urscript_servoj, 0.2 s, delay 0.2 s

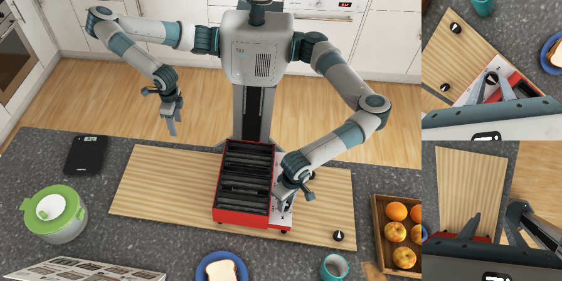R joints 138 50 -129 126 -65 75 153, 465 -272 1162, 0 0 -100, -100 0 0, 65. L joints 98 29 -97 80 -83 88 -81, 702 183 1074, 0 0 -100, 76 -65 0, 36. Torso joints 777. Base. Camera 1288 76 2193, -59 -15 -79, -18 98 -5
servoj([2.4077, 0.8703, -2.2468, 2.2015, -1.1407, 1.3019, 2.6686]) # right
rq_move(126) # right
servoj([1.7121, 0.5121, -1.6975, 1.4004, -1.4447, 1.5335, -1.4053]) # left
rq_move(182) # left
set_torso([0.777])
set_base([0.000, 0.000, 0.0000])

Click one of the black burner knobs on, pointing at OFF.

servoj([1.6957, 0.5102, -1.7026, 1.3989, -1.4557, 1.5192, -1.3982]) # left
rq_move(210) # left
